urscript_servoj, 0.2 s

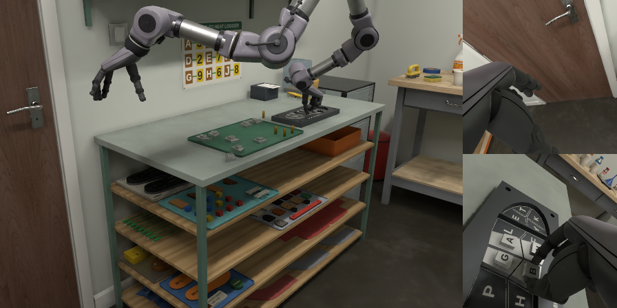R joints -29 18 86 -9 -85 142, 100 -494 889, -1 -3 -100, -69 -72 3, 9, tips 14 31 124, 22 63 126, 5 45 63, -12 43 56, -28 41 51. L joints 22 22 85 23 -70 -2, 593 425 1133, 0 0 -100, -100 0 0, 96, tips 15 12 123, 26 -105 124, 5 -106 125, -16 -106 122, -40 -102 103. Torso joints 727. Base. Camera 73 1468 1389, 19 -92 -35, -98 -20 1
servoj([-0.5088, 0.3163, 1.4946, -0.1639, -1.4889, 2.4790]) # right
rq_move(232) # right
set_thumb([0.014, 0.031, 0.124]) # right
set_index([0.022, 0.063, 0.126]) # right
set_middle([0.005, 0.045, 0.063]) # right
set_ring([-0.012, 0.043, 0.056]) # right
set_little([-0.028, 0.041, 0.051]) # right
servoj([0.3836, 0.3926, 1.4781, 0.4038, -1.2231, -0.0378]) # left
rq_move(0) # left
set_thumb([0.015, 0.012, 0.123]) # left
set_index([0.026, -0.105, 0.124]) # left
set_middle([0.005, -0.106, 0.125]) # left
set_ring([-0.016, -0.106, 0.122]) # left
set_little([-0.040, -0.102, 0.103]) # left
set_torso([0.727])
set_base([0.000, 0.000, 0.0000])

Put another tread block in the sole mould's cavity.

servoj([-0.5083, 0.3142, 1.4857, -0.1666, -1.4814, 2.4802]) # right
rq_move(255) # right
set_thumb([0.016, 0.039, 0.122]) # right
set_index([0.021, 0.053, 0.123]) # right
set_ring([-0.012, 0.042, 0.056]) # right
